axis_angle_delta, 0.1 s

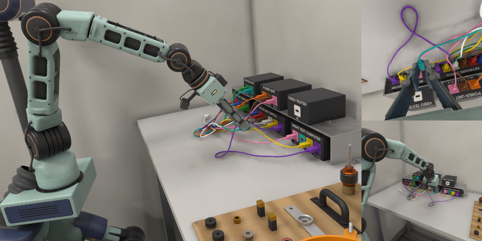R 625 -26 93, 57 12 -81, -21 98 0, 14. Base. Camera 464 -976 444, -2 95 -32, 99 -3 -14

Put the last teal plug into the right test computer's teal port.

position: 0.3 -0.4 -0.1; rotation: -0.78 -0.62 -0.11 0.3; gripper: 0.0
base: 0.0 0.0 0.0
